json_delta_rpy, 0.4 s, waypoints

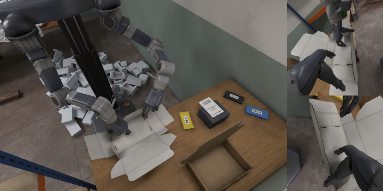R 497 1 877, -29 -27 -92, 68 62 -40, 96, tips 17 -14 123, 23 98 127, 6 100 125, -10 41 63, -22 40 57. L 510 204 949, -3 -4 -100, -51 86 -2, 96, tips 15 12 123, 24 -106 124, 6 -106 125, -10 -40 66, -22 -39 59. Base. Camera 913 18 1643, -57 22 -79, 45 89 -8

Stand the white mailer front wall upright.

{"right": {"position": {"x": -2.1, "y": -2.2, "z": -7.8}, "rotation": {"roll": -0.7, "pitch": 1.2, "yaw": 0.0}, "grip": 0.84, "thumb": {"thumb_x": -1.8, "thumb_y": 9.9, "thumb_z": 3.0}, "index": {"index_x": 0.2, "index_y": 0.7, "index_z": -0.4}, "middle": {"middle_x": 0.1, "middle_y": -2.0, "middle_z": 1.1}, "ring": {"ring_x": 0.0, "ring_y": 0.5, "ring_z": -1.6}, "little": {"little_x": 0.8, "little_y": 1.0, "little_z": -1.7}}, "left": {"position": {"x": -10.4, "y": 65.1, "z": -2.8}, "rotation": {"roll": -2.9, "pitch": 5.7, "yaw": 25.6}, "thumb": {"thumb_x": 0.1, "thumb_y": 0.0, "thumb_z": 0.4}, "index": {"index_x": 0.0, "index_y": 0.2, "index_z": 0.8}, "middle": {"middle_x": -0.3, "middle_y": 0.8, "middle_z": 0.2}, "ring": {"ring_x": 0.0, "ring_y": 0.0, "ring_z": -0.5}, "little": {"little_x": 0.6, "little_y": -0.1, "little_z": -0.8}}}
